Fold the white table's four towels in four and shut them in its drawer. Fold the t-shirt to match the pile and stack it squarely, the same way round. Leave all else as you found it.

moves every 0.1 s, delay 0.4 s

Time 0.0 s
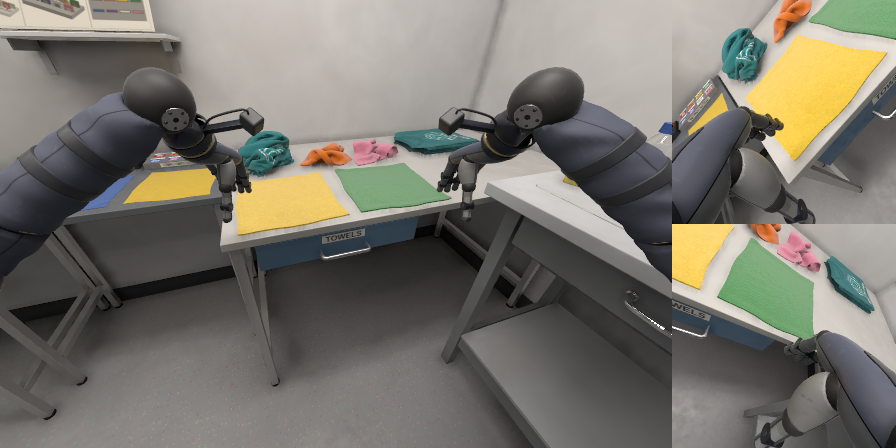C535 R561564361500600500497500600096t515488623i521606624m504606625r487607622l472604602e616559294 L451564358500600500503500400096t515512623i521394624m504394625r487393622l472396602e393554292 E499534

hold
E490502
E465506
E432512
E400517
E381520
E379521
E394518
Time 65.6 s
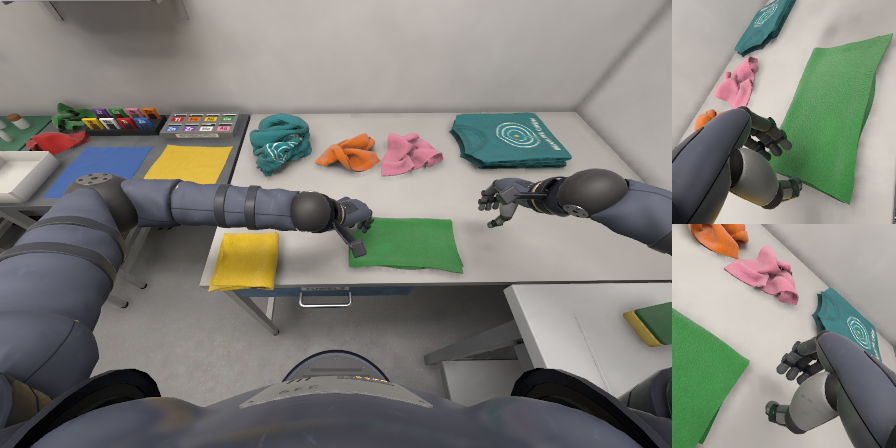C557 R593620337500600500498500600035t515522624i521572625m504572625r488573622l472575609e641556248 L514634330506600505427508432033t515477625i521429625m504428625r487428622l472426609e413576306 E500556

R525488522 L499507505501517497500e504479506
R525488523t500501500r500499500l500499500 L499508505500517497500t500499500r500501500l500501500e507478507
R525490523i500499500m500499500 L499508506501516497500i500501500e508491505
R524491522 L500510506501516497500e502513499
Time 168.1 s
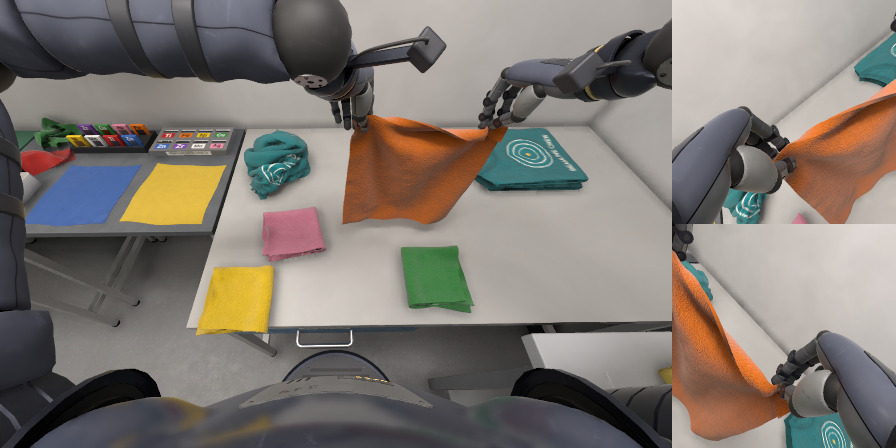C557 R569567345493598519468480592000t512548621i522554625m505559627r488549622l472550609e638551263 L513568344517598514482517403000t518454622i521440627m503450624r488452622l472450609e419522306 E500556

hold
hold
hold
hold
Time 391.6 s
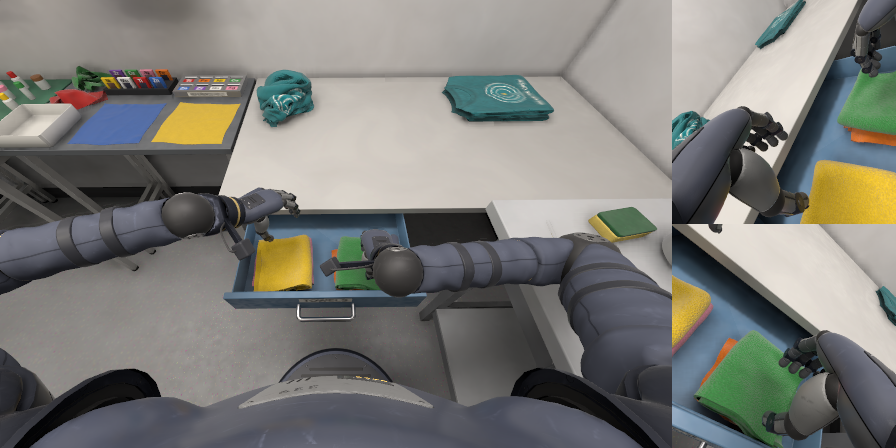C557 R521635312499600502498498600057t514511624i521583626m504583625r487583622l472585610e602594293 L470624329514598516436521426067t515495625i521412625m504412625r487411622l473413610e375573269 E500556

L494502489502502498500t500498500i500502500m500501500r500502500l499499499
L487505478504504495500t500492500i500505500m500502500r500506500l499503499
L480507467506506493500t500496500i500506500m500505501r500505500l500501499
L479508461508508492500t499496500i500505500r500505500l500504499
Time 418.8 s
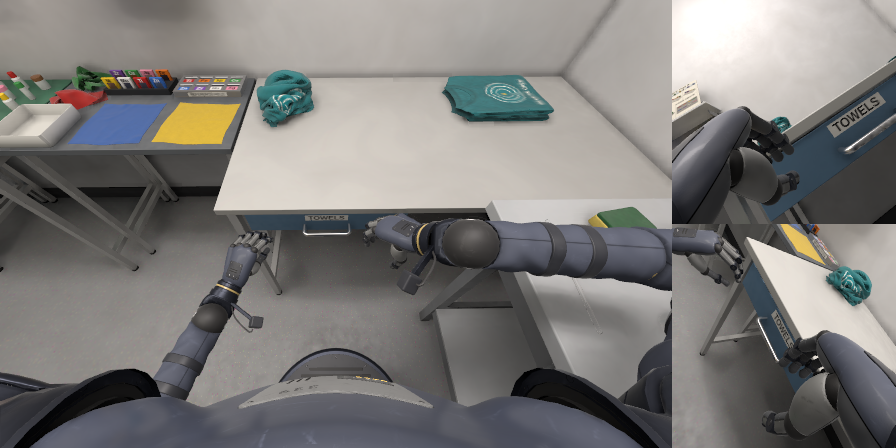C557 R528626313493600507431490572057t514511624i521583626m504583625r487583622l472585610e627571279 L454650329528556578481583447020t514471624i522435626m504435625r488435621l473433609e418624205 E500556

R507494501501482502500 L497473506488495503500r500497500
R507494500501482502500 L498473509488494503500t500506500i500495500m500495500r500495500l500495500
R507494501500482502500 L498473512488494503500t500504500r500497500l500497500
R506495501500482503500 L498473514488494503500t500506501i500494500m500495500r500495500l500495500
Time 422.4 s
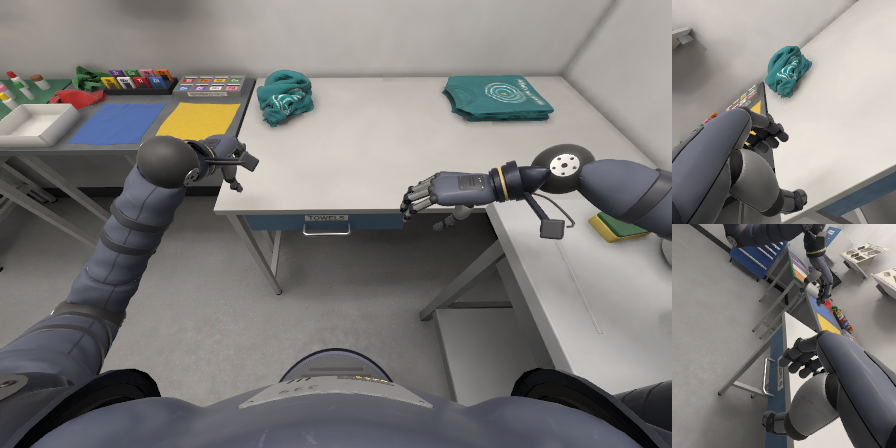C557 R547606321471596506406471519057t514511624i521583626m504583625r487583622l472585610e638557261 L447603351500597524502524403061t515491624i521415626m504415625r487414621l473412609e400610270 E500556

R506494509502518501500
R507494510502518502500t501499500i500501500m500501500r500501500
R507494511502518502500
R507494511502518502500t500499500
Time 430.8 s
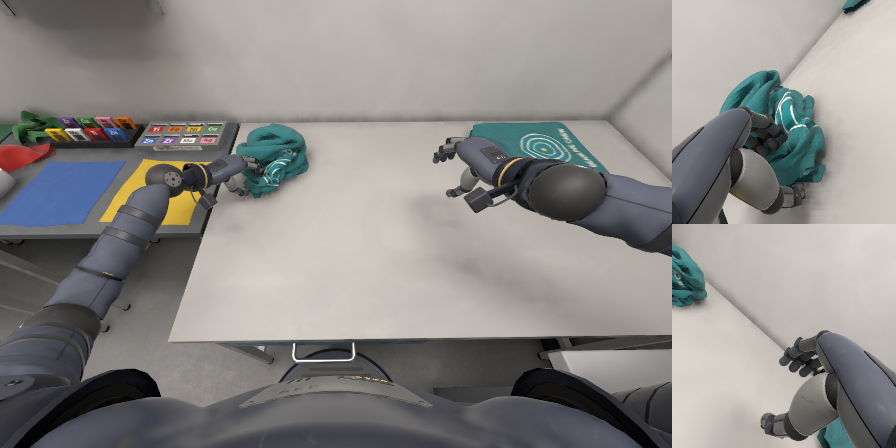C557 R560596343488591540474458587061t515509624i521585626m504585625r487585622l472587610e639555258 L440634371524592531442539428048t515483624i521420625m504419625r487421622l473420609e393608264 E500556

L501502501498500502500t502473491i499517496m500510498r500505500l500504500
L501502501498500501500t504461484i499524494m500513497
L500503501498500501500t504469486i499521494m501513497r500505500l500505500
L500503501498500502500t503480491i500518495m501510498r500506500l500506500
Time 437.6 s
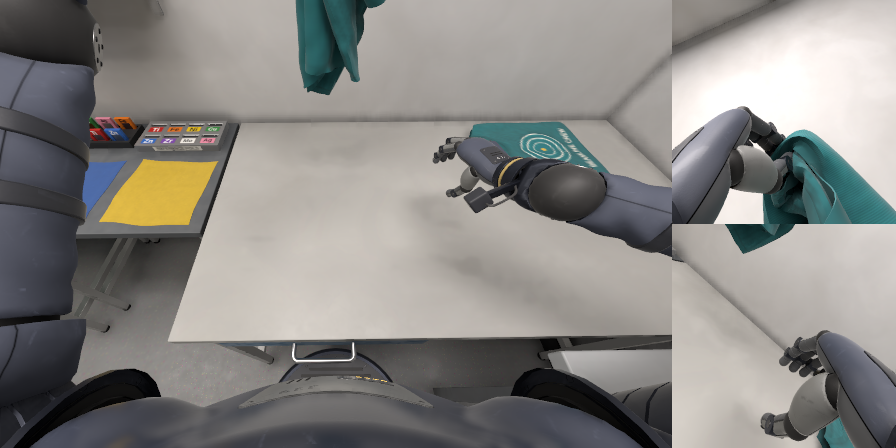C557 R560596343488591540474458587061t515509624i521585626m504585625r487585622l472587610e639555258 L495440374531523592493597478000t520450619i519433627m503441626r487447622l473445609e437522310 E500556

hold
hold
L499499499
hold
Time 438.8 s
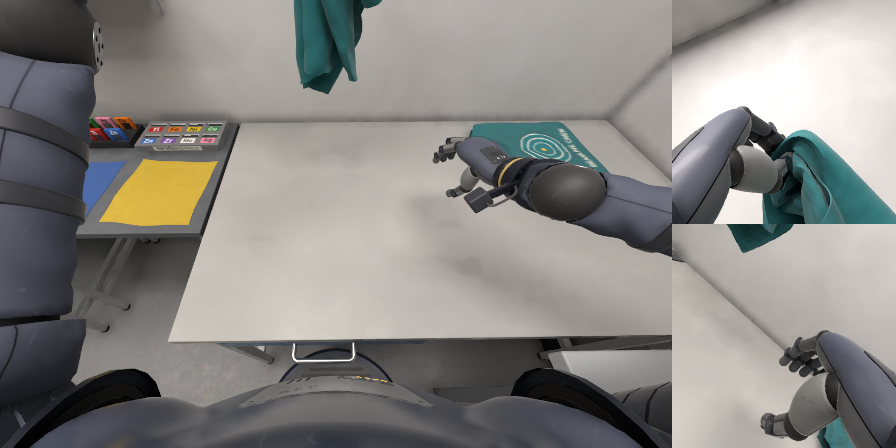C557 R560596343488591540474458587061t515509624i521585626m504585625r487585622l472587610e639555258 L495440374531522592493597479000t520450619i519433627m503441626r487447622l473445609e437521310 E500556

E500472
E500440
E500408
E500388
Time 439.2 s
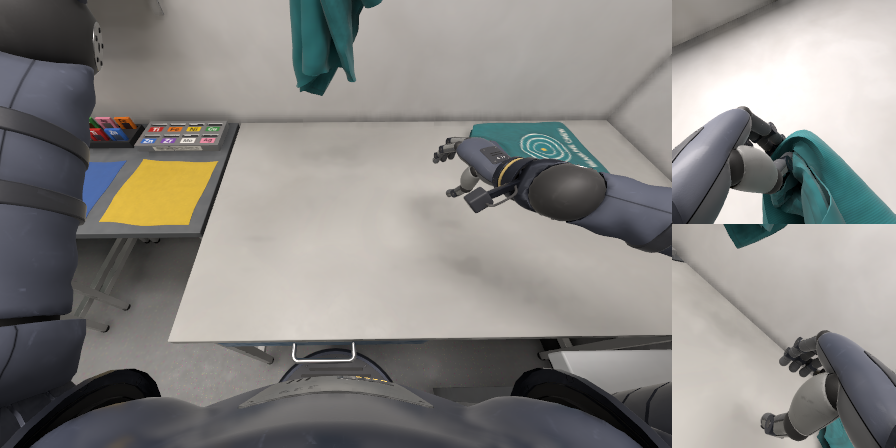C557 R560596343488591540474458587061t515509624i521585626m504585625r487585622l472587610e639555258 L495440374531522592493597479000t520450619i519433627m503441626r487447622l473445609e437521310 E500556

E500386
E500402
E500434
hold
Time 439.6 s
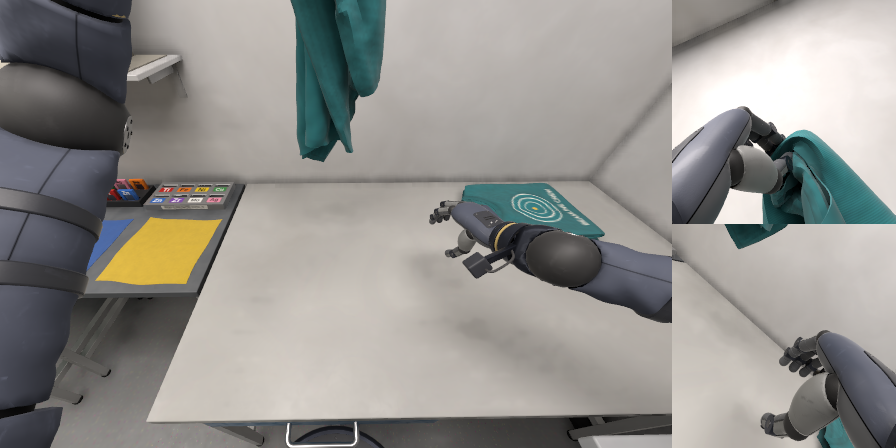C541 R559602341487591540474458587061t515509624i521585626m504585625r487585622l472587610e639561255 L495446371531522592493597479000t520450619i519433627m503441626r487447622l473445609e437527307 E500540

hold
hold
hold
hold
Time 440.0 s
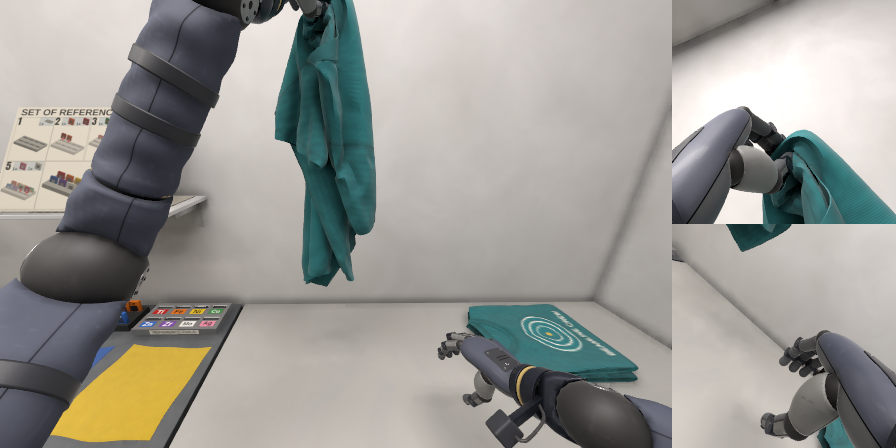C519 R560611340487591540474458587061t515509624i521585626m504585625r487585622l472587610e639570254 L495455370531522592493597479000t520450619i519433627m503441626r487447622l473445609e437537306 E500518

hold
R498496501499501504500
R495493503499501509500
R493489505498502513500
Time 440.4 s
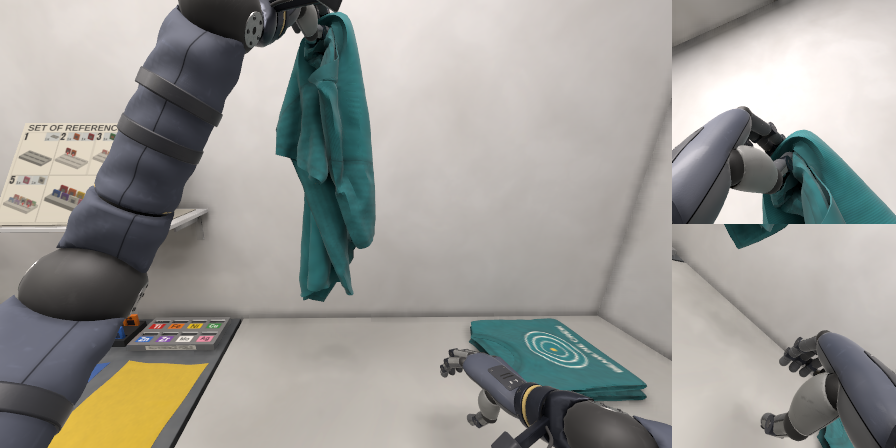C517 R560612340487591540474458587061t515509624i521585626m504585625r487585622l472587610e639571254 L495456370531522592493597479000t520450619i519433627m503441626r487447622l473445609e437537306 E500516

R492487506497503516500t500501500r500499500
R491486507498503517500i500499500m500499500l500501499
R491487507498503517500i500501500m500499500l500499500
R491487507497503518500i500499500
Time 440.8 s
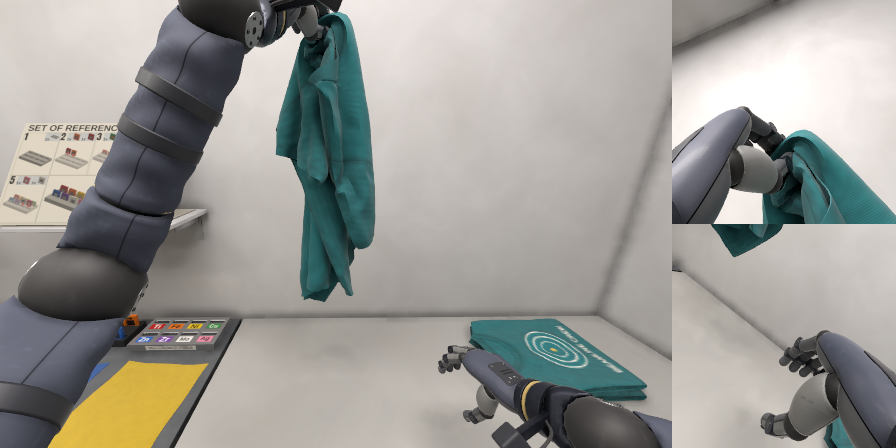C517 R557609341478590538481457588061t515509624i521585626m504585625r487585622l472587610e639571254 L495456370531522592493597479000t520450619i519433627m503441626r487447622l473445609e437537307 E500516

R491487506497503518500i500501500r500499500
R491487506497503517500t500505500i500498500m500499500l500499500
R491487506497503517500t500501500
R491487506498503518500t500505500m500499500
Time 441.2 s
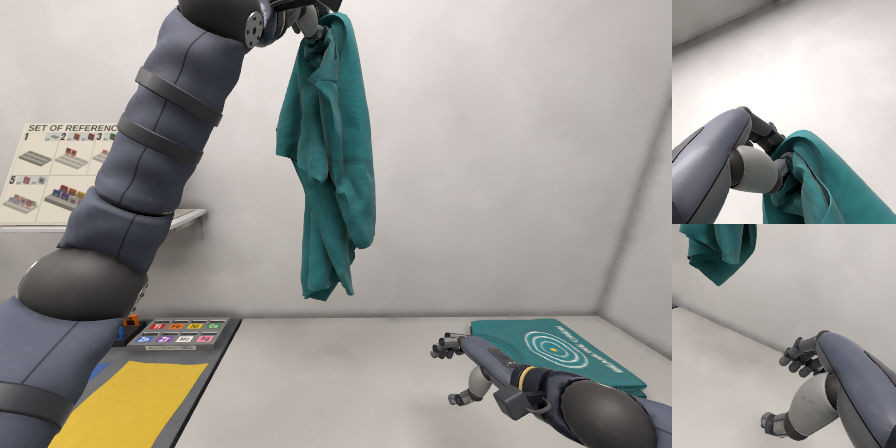C517 R552603344456582536496459591060t515509624i521585626m504584625r487585622l472587609e639571255 L495456370531522592493597479000t520450619i519433627m503441626r487447622l473445609e437537306 E500516

R491488507498503518500t500499500i500499500m500499500r500499500l500499500
R491488507497503517500
R490487506497503517500t500499500
R490488506498503518500i500499500m500499500
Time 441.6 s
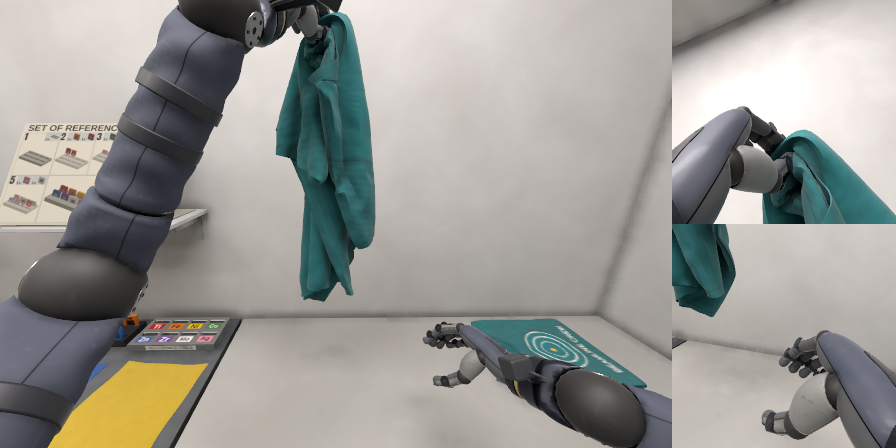C517 R548596347437570535511464593057t515512624i521583626m504584625r487584622l472586609e638572257 L495456370531522592493597479000t520450619i519433627m503441626r487447622l473445609e437537306 E500516

R490488506498503518500i500500499r500499500l500499500e497504508
R490488506497503517500t500505500i500498500m500499500e497506508
R490487506497503517500t500501500i499500500r500499500e495511509
R490489506497503518500t500504500i500497500m500498500e495512509
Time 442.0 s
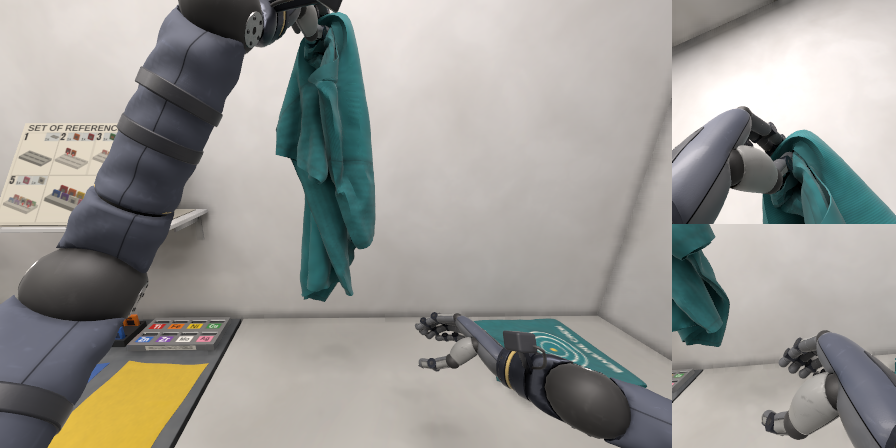C517 R543591349424555535522472593056t515512624i521583626m504583625r487583622l472585610e637574259 L495456370531523592493597479000t520450619i519433627m503441626r487447622l473445609e437537306 E500516

R489489506498503518500t500499500i500499500m500499500r500499500l500499500
R489488506498503517500m500499500
R490488506498503517500
R492491505498502514500
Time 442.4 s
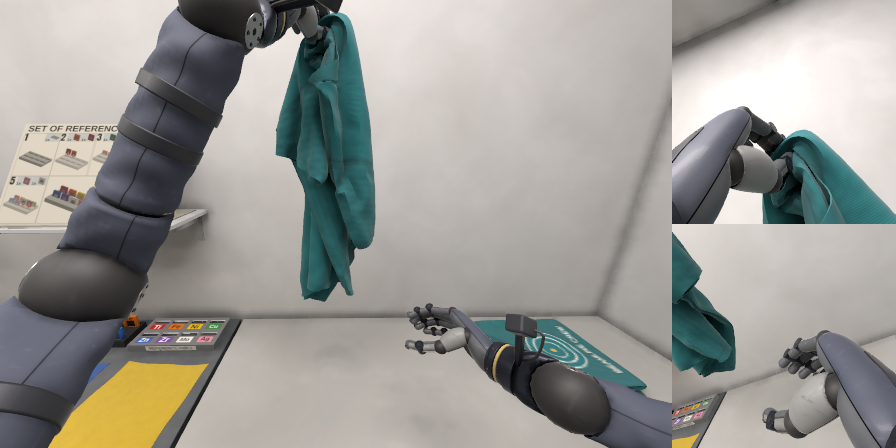C517 R539586352414535536533484593053t515514624i521582625m504582625r488582622l472584610e636578263 L495456370531522592493597479000t520450619i519433627m503441626r487447622l473445609e437537307 E500516

R494494503498501509500
R497497501499501504500
hold
hold
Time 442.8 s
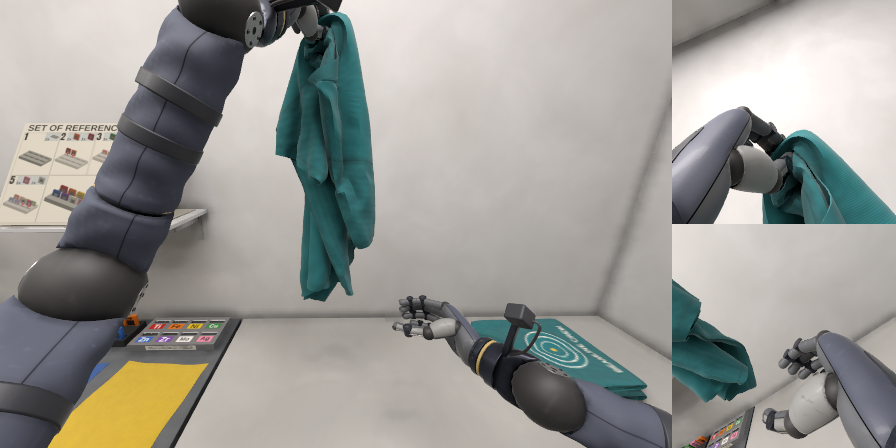C517 R534580355409514539539497592052t515514624i521581625m504581625r488582622l472583610e633584267 L495456370531523592493597479000t520450619i519433627m503441626r487447622l473445609e437537306 E500516

R500499500
hold
Rt500501500i500499500r500499500
R497499499500502501500t499500500m500499500e496509503
R493497499501505501500t500501500l500499500e491516508
R490496501501508501500r500499500e485521514
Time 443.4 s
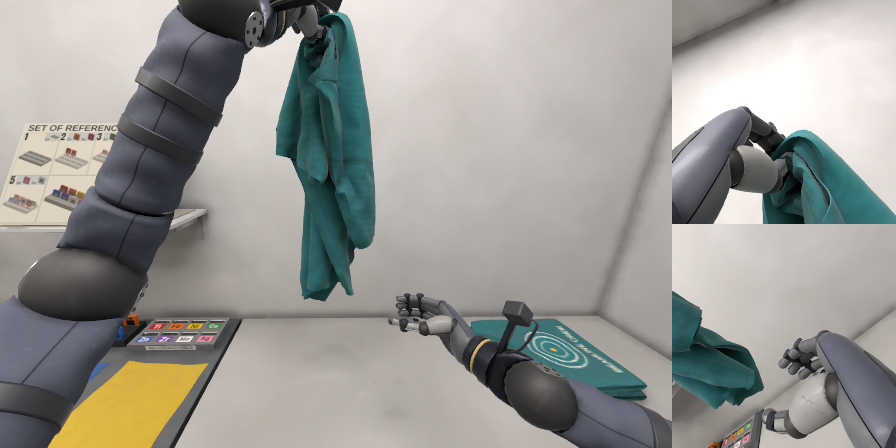C517 R533578355409509540540500592052t515514624i521581625m504581625r488582622l472583610e631587269 L495456370531522592493597479000t520450619i519433627m503441626r487447622l473445609e437537307 E500516

R487495502502510502500e480526518
R485496503502511502500i500499500m500499500e474530521
R484496505501511502500r500499500l500499500e469531522
R483496506501511502500t500505500i500497500m500498500
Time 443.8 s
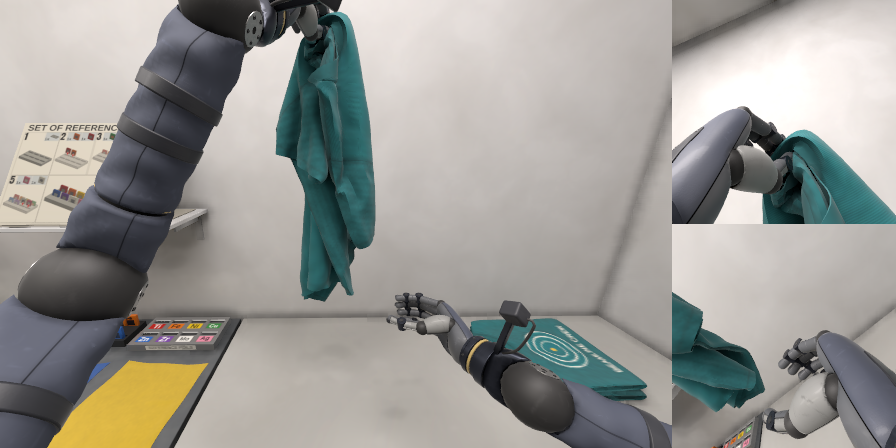C517 R531578356410508543543500590051t515514624i521580625m504580625r488581622l472583610e629590271 L495456370531523592493597479000t520450619i519433627m503441626r487447622l473445609e437537307 E500516

R483497507502511502500t501500500i500499500m500499500r500498500
R482498508502511502500t500505500i500497500m500498500
R481499510501511502500t500500499i500499500m500499500l500499500
R480499512501508502500t499500500
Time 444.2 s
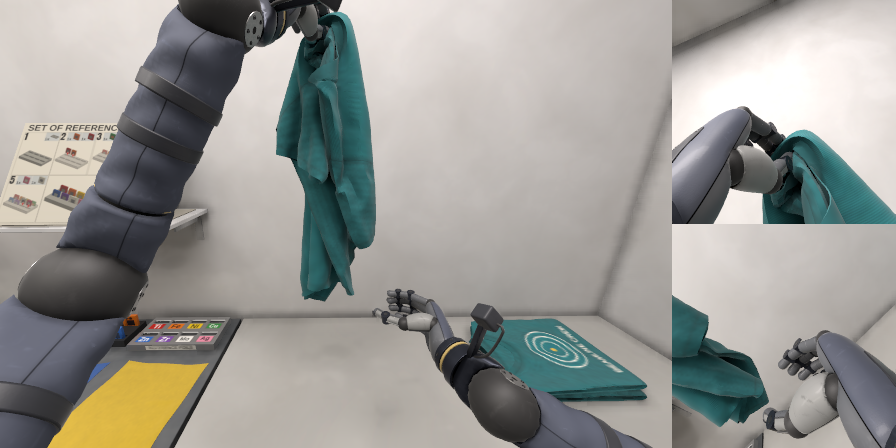C517 R526576357418505557557500582050t515514624i521579625m504580625r488580622l472582610e619602279 L495456370531522592493597479000t520450619i519433627m503441626r487447622l473445609e437537306 E500516

R480499514501504501500t500499500i500499500r500499500l500498500e473503517
R479500519500502500500m500499500e477500516
R480500522r500499500e477498515
R483500519e483498511
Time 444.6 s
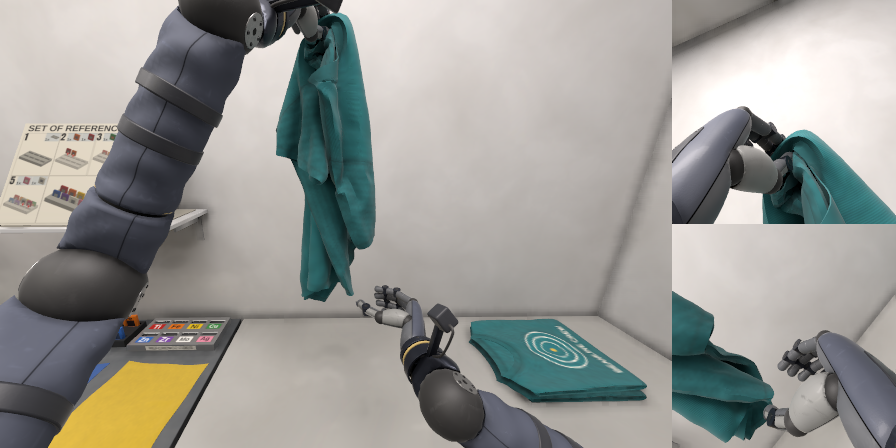C517 R518575362428501570570500572044t515518624i521577625m504578625r488578622l472581610e603610289 L495456370531523592493597479000t520450619i519433627m503441626r487447622l473445609e437537307 E500516

R488500514e487498508
R494500507e493499504 L500500499
hold
hold
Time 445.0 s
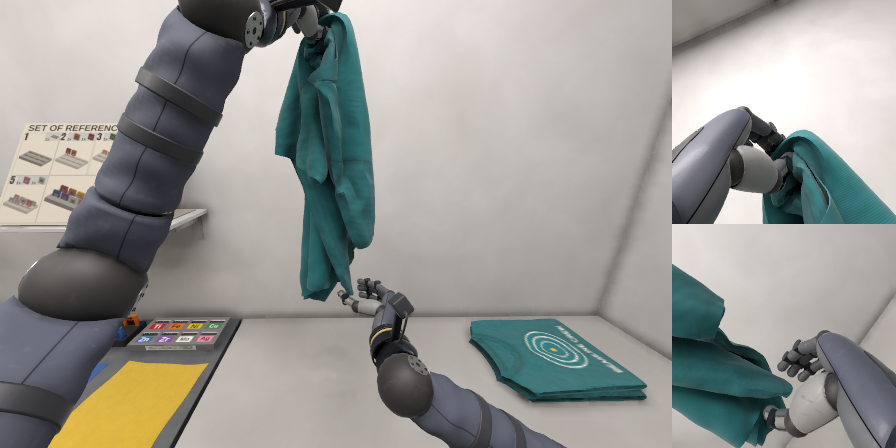C517 R509575370431500573573500569045t515517624i521576625m504577625r488578622l472579610e591611296 L495456370531522592493597479000t520450619i519433627m503441626r487447622l473445609e437537306 E500516

hold
hold
hold
hold
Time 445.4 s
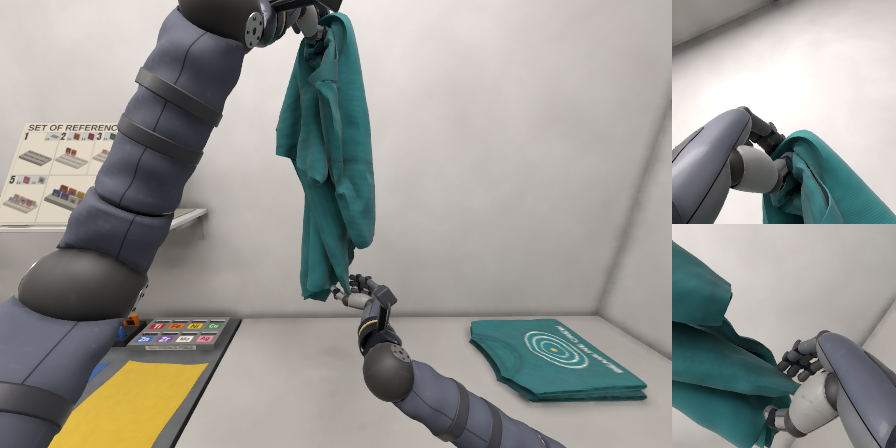C517 R506575374431500573573500569044t515517624i521576625m504577625r488577622l472579610e588610298 L495456370531522592493597479000t520450619i519433627m503441626r487447622l473445609e437537306 E500516

hold
hold
hold
hold
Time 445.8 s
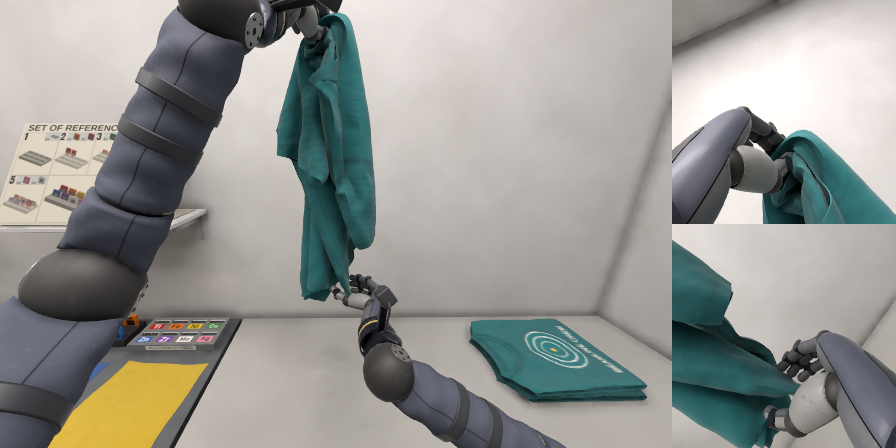C517 R506575374431500573573500569044t515517624i521576625m504577625r488577622l472579610e588610298 L495456370531522592493597479000t520450619i519433627m503441626r487447622l473445609e437537306 E500516

hold
hold
hold
hold
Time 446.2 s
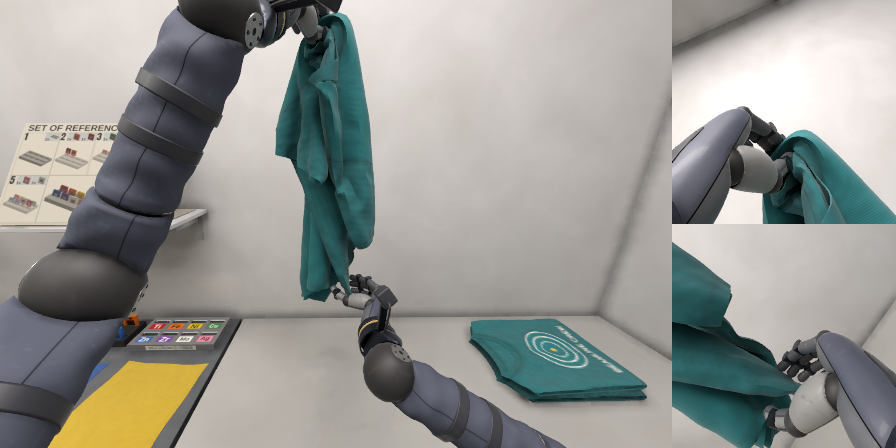C517 R506575374431500573573500569044t515517624i521576625m504577625r488577622l472579610e588610298 L495456370531522592493597479000t520450619i519433627m503441626r487447622l473445609e437537307 E500516

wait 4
Rt500503500i500498500m500497500r500497500l500498500
Rt500506500i500496500m500498500l500497500
Rt500502500i500498500m500498500l500499500
Rt500507499i500496499m500498499r500493500l500494500
Rt500501500i500498500m500497500r500497500l500498500
Rt500504500i500497500m500499500r500495500l500494500
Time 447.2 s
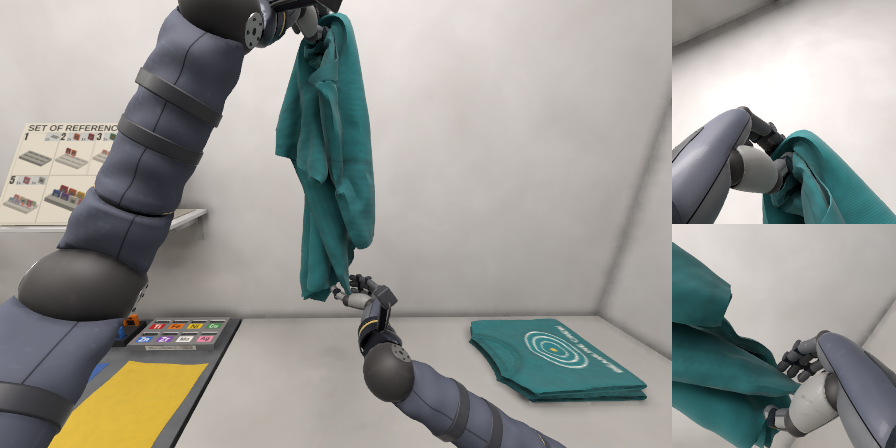C517 R506575374431500573573500569042t515518624i521575625m504575625r488576622l472578610e588610298 L495456370531522592493597479000t520450619i519433627m503441626r487447622l473445609e437537307 E500516

Rt500500501i500499501m500499501r500499499l500498500
Rt500504500i500498500m500499500r500496499l500495500
Rt501515496i500492498m500495499r500496500l500496500
Rt500503499i500497499m500499499r500498500l500498500
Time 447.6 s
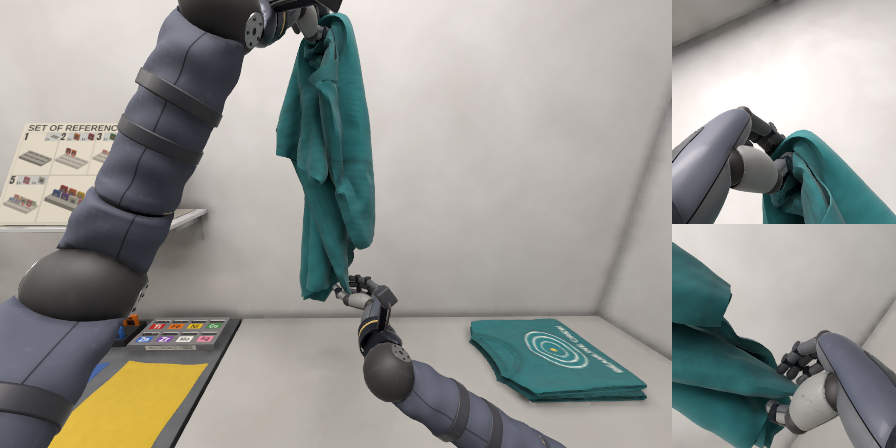C517 R506575374431500573573500569034t515523624i521571625m504573625r488571622l472574610e588610298 L495456370531522592493597479000t520450619i519433627m503441626r487447622l473445609e437537307 E500516

Rt500499500i500498500m500497500
Rt500498501m500500501r500498500l501498500
Rt501512497i500494499m500496499
Rt502524492i500488496m500494498
Rt502526490i500486495m500492497r500498500l500498500
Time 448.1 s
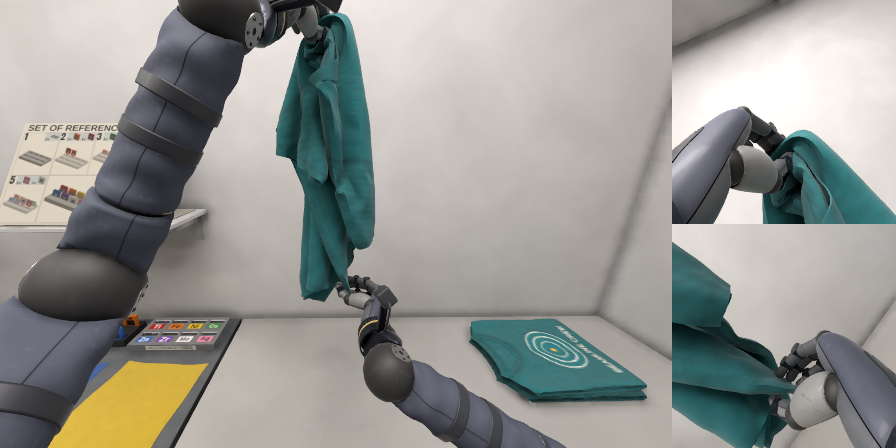C517 R506575374431500573573500569019t516533622i521565624m504569625r488566622l472568610e588610298 L495456370531522592493597479000t520450619i519433627m503441626r487447622l473445609e437537307 E500516

Ri499490497m500494499r500497500l500497500
Rt502515493i499489497m500495499r500497500
Rt502518491i499486496m500495499r500497500l500497500
Rt503522488i500483494m500494498r500497500l500497500
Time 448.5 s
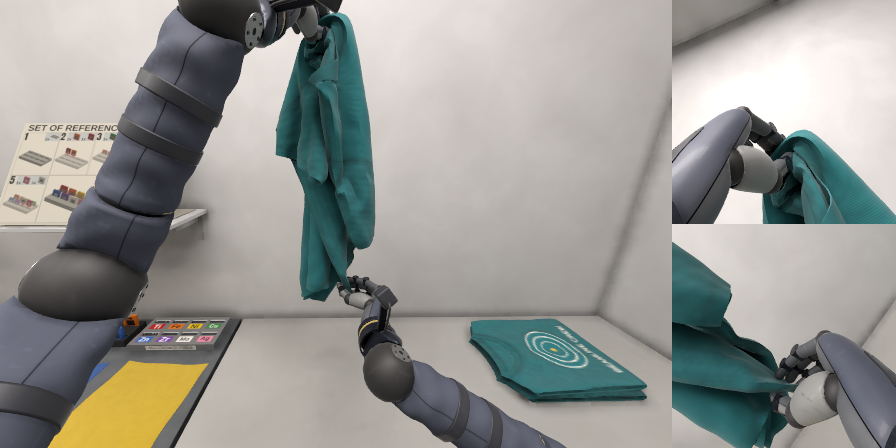C517 R506575374431500573573500569003t517544619i521559623m504565624r488565622l473566610e588610298 L495456370531522592493597479000t520450619i519433627m503441626r487447622l473445609e437537307 E500516

Rt504523487i499482493m500493498r500497500l500497500
Rt504525486i499480492m501493498r500497500l500497500
Rt504526484i498479491m501492497
Rt505527484i500478491m501491497r500498500l500498500
Rt505528483i500477490r500498500
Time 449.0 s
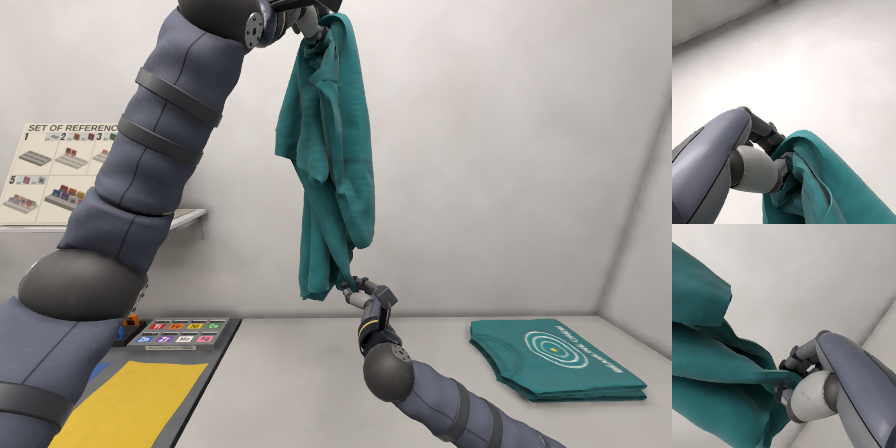C517 R506575374431500573573500569000t516546620i522560624m504560623r488560622l473562610e588610298 L495456370531522592493597479000t520450619i519433627m503441626r487447622l473445609e437537307 E500516

Rl500498500
Ri493481492m500490496r500498500l500498500
Rt504525484m500489496r500498500l500498500
hold
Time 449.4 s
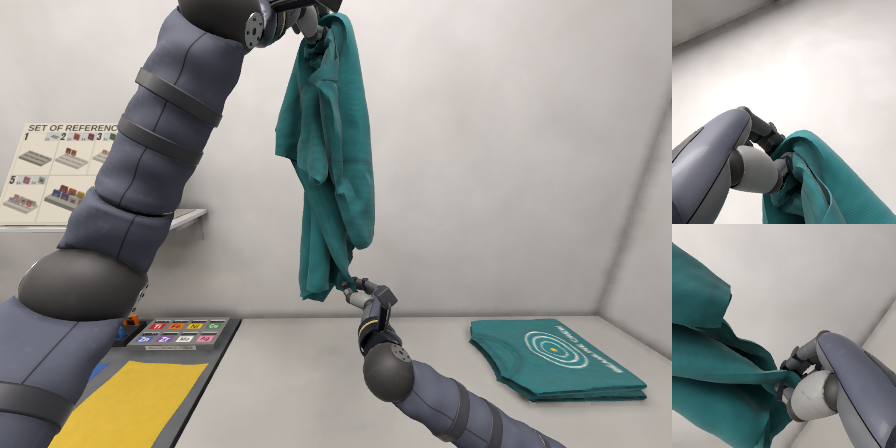C517 R506575374431500573573500569000t516548619i524559625m504559624r488557622l473559610e588610298 L495456370531522592493597479000t520450619i519433627m503441626r487447622l473445609e437537307 E500516

Rt505526484i493481491m501489496r500498500l500498500
Rm501488496
Rt506526484i493481491m501488495
Rr500499500l500499500
Rt506526484i493481491r500499500
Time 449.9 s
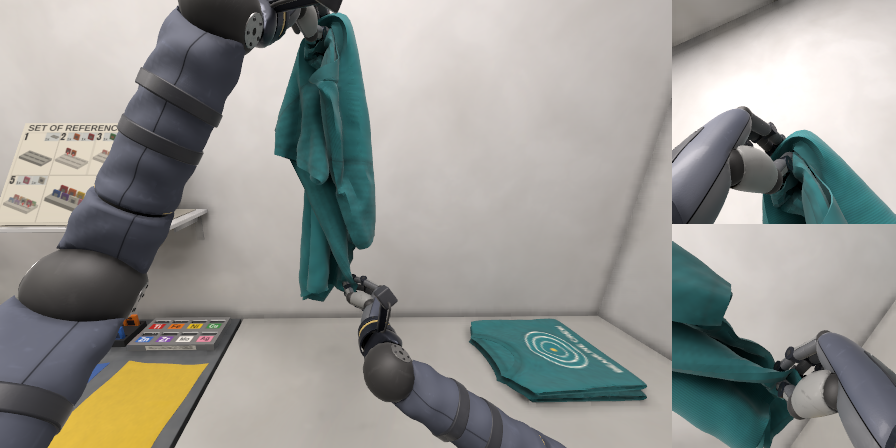C517 R506575374431500573573500569000t515550619i526555624m503559624r488555622l472557610e588610298 L495456370531522592493597479000t520450619i519433627m503441626r487447622l473445609e437537307 E500516

Rt506526483i494479490m501487494r500498500l500499500
hold
Ri497477489m502486494
Rl500499500
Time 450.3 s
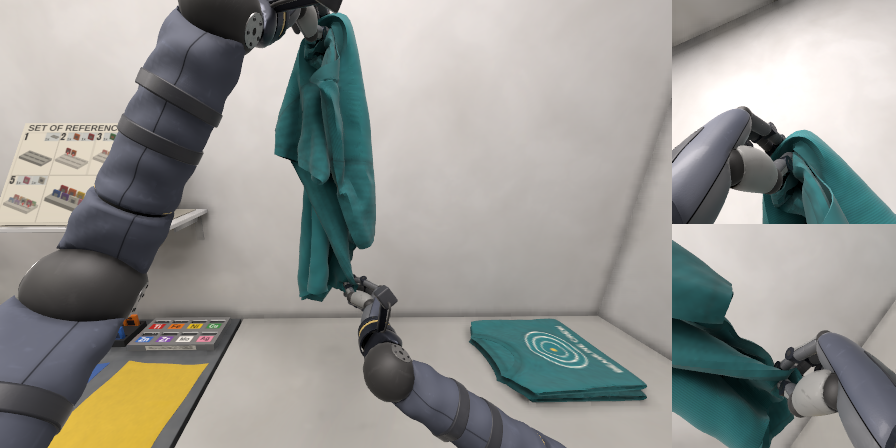C517 R506575374431500573573500569000t514552619i525555625m503560625r488553622l472555610e588610298 L495456370531522592493597479000t520450619i519433627m503441626r487447622l473445609e437537307 E500516

hold
Rm502485493
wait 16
R506497499502501498500 L497501500
R512495498505503495500 L493504500499500500500
R518493496507504491500 L490506500498500500500
R522491495507505489500e520492495 L487508499498500500500
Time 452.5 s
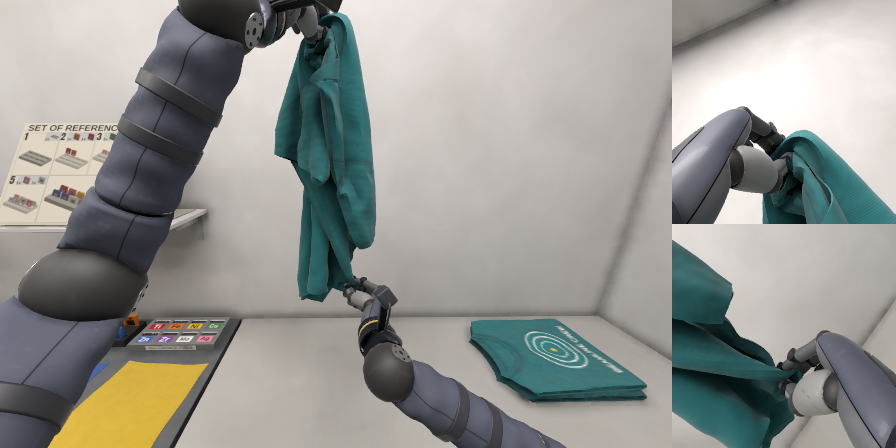C517 R506575374431500573573500569000t513552619i523556625m503560626r488551622l472553610e588610298 L495456370531522592493597479000t520450619i519433627m503441626r487447622l473445609e437537307 E500516

R524489496508506489500e521490495 L486509499498500501500
R524488497509505489500e520491493 L486509500498500501500
R522488497509505489500e519491493 L486509501498500501500
R522488497508506489500 L487510500498500501500
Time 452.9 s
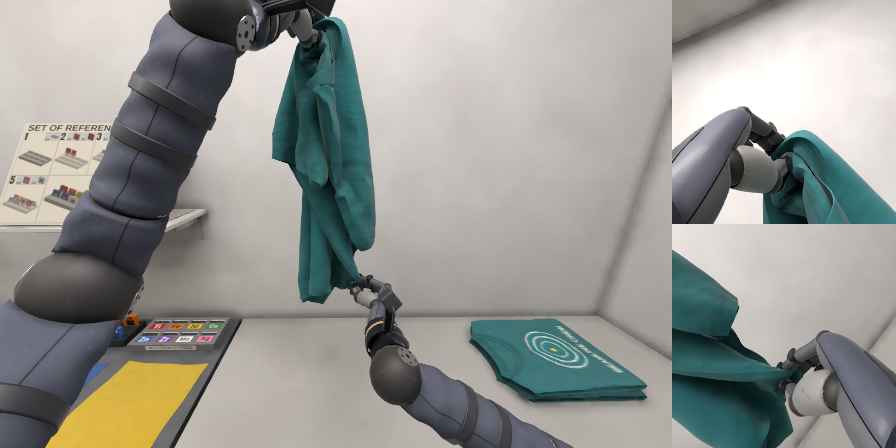C517 R511573373434501575575490566000t513552619i523556625m503560626r488551622l472553610e591610296 L493458370531524592493597477000t520450619i519433627m503441626r487447622l473445609e435539307 E500516

R521487497508506489500 L487510499497500501500
R520486498508505489500 L486510499
R518485498507504488500 L485510500498500501500
R518485499505503487500 L485510500497500501500
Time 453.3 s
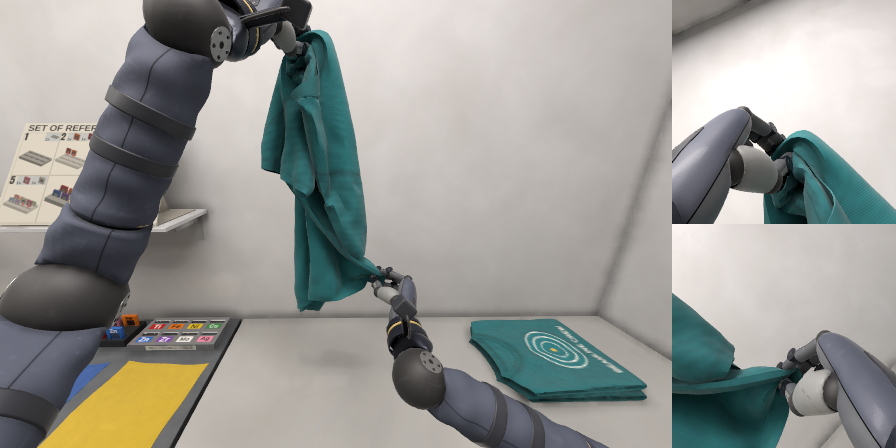C517 R522568372440501580576469557000t513553619i523556625m503560626r488551622l472553610e600605294 L486462370531527591492596474000t520450619i519433627m503441626r487447622l473445609e430542307 E500516

R519484500504502486500e522479491 L485510500
R520482500503501486500 L485511499498500501500
R519482499502501485500 L484511499497500501500
R519482499502501485500 L483510499497501501500
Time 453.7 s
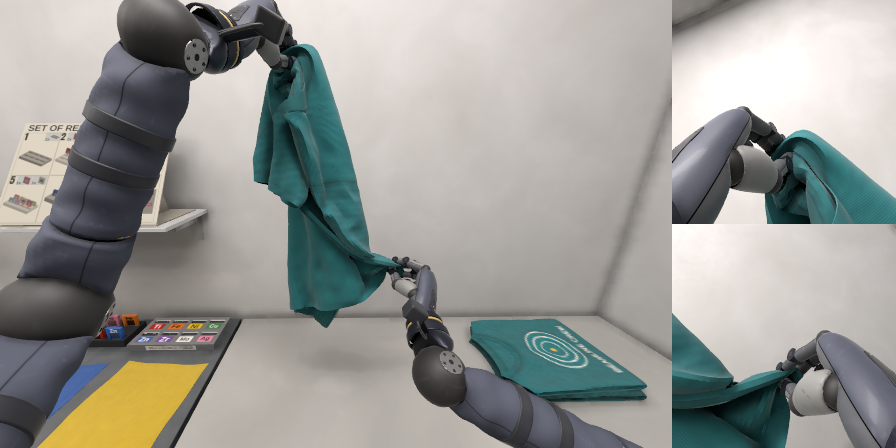C517 R531562371447501585573450546000t512553619i523555625m503560626r488551622l472553610e607601291 L480467370531531590490595471000t520450619i519433627m503441626r487447622l473445609e425545307 E500516

R519480499502501485500 L482511500498501501500
R519479500502501485500 L482511500498500501500
R518479500502501485500 L483512500497500501500
R518479500502501486500e514477487 L484512499
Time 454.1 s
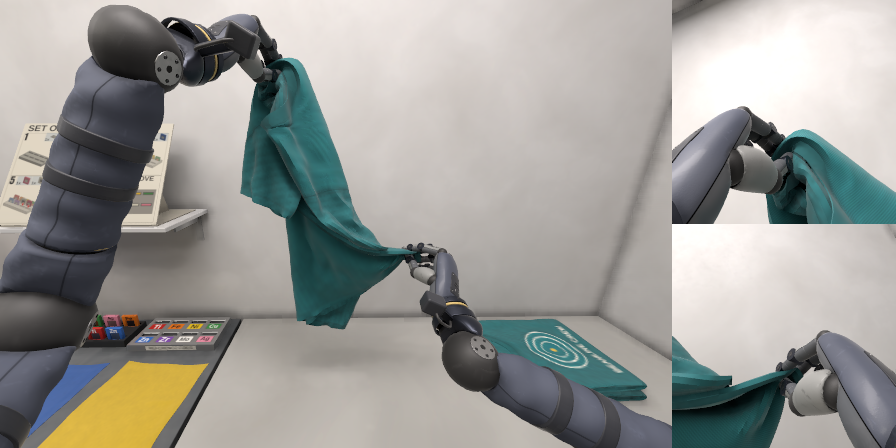C517 R539555372450509586561433542000t512553619i523555625m503560626r488551622l472553610e617592287 L474472370531534589489594467000t520450619i519433627m503441626r487447622l473445609e419549306 E500516

R517478500502501486500 L483511499498501501500
R516477499502501485500 L483512500497501501500
R514476499502501485500 L484512500497500501500
R513475500502501485500 L485513500498500501500
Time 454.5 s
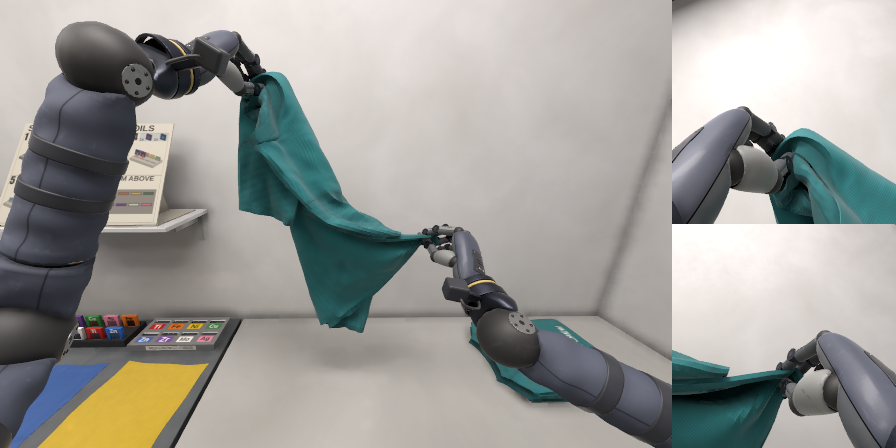C517 R549545372455517588543418538000t512553619i523555625m503560626r488551622l472553610e626581280 L465478370531539587487592464000t520450619i519433627m503441626r487447622l473445609e412554304 E500516

R512475500502501485500 L486514499498500501500
R510474499502501485500 L486514499498500501500
R508472499502501485500 L488514500497501501500e487509493
R506471499502501486500 L489514500497501501500e488508493
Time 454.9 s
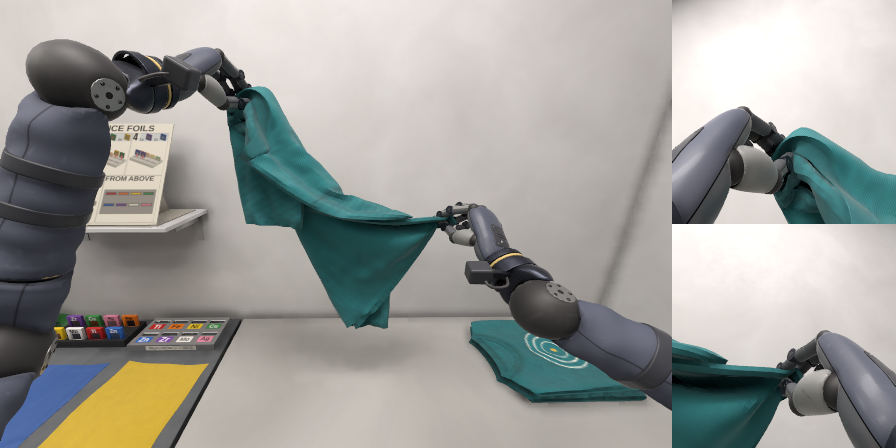C517 R555537372460523589526410535000t512553618i523555625m503560626r488551622l472553610e630574276 L459483370531542585486591461000t520450619i519433627m503441626r487447622l473445609e408557302 E500516

R503470499502501487500e500476498 L491515500497501501500e490509493
R501470499501501489500 L492516500497500501500
R499467499501502494500 L492516500496501501500
R498465499 L493518500496501502500
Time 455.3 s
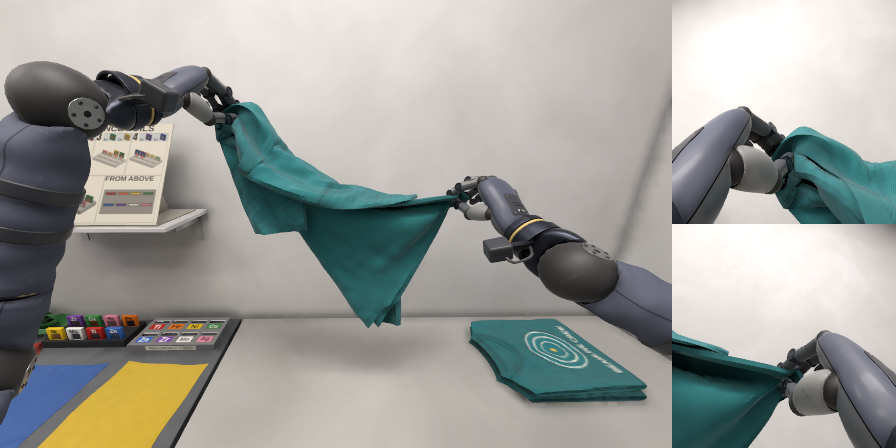C517 R559526372468528590505405532000t512553618i523555625m503560626r488551622l472553610e631566273 L453490369531545584485589458000t521450619i519433627m503441626r487447622l473445609e402561300 E500516

R496462500500503500500 L493519500496501502500
R495459500500503500500 L494520500495501502500
R493456499500503500500e486472509 L494520500495502502500
R492454498e484470508 L495521500495502502500
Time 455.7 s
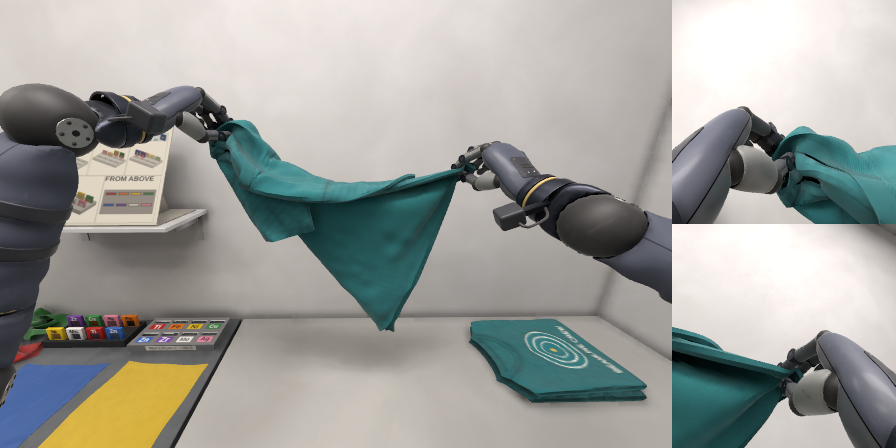C517 R560512372474531591492405530000t512553618i523555625m503560626r488551622l472553610e630556274 L449497369532549581483587454000t521450619i519433627m503441626r487447622l473445609e398565297 E500516

R490452498501502500500e481470509 L496522500495501502500
R489453499501503500500e478470510 L497521500496501502500l500501500
R490462499e481475507 L497517500497501502500
R493474499500502500500 L498512500497501501500
